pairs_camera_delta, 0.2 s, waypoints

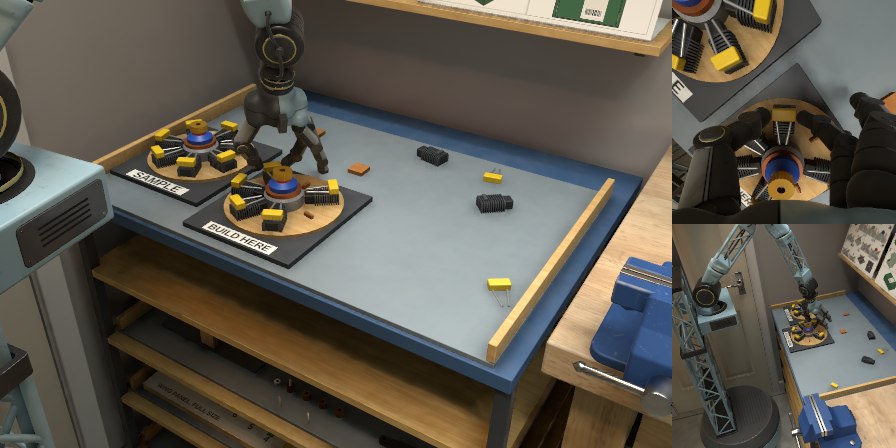R -123 -124 1389, -11 68 73, 96 -12 25, 34, tips 0 -30 176, 30 94 176, 0 27 178, -30 94 176. Camera 718, 0 -84 -54

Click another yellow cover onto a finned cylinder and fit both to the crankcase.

position x=+0 y=-4 z=-3 grip=+9 thumb thumb_x=+0 thumb_y=-4 thumb_z=+0 index index_x=+0 index_y=+2 index_z=-1 middle middle_x=+0 middle_y=+5 middle_z=+0 ring ring_x=+0 ring_y=+2 ring_z=-1
